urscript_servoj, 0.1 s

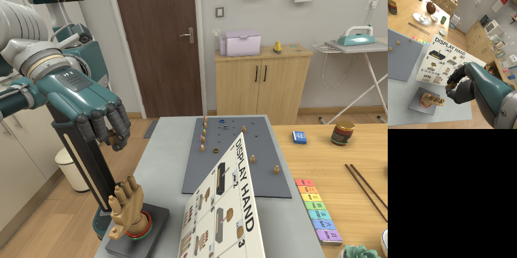R joints 91 108 -58 107 84 -88 25, 346 -541 307, 1 1 -100, 89 -45 1, 9, tips 16 34 124, 24 58 125, 6 58 125, -10 43 56, -22 42 51. Torso joints 644. Base. Camera 498 -838 513, -1 83 -55, 100 -5 -9
servoj([1.5956, 1.8839, -1.0186, 1.8730, 1.4588, -1.5275, 0.4350])
rq_move(231)
set_thumb([0.016, 0.034, 0.124])
set_index([0.024, 0.058, 0.125])
set_middle([0.006, 0.058, 0.125])
set_ring([-0.010, 0.043, 0.056])
set_little([-0.022, 0.042, 0.051])
set_torso([0.644])
set_base([0.000, 0.000, 0.0000])

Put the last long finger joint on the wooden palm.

servoj([1.6178, 1.9655, -1.0840, 1.8049, 1.4899, -1.4638, 0.2979])
rq_move(255)
set_thumb([0.017, 0.043, 0.121])
set_index([0.022, 0.052, 0.123])
set_middle([0.006, 0.055, 0.124])
set_ring([-0.010, 0.042, 0.056])
set_torso([0.645])
set_base([0.000, 0.000, 0.0001])
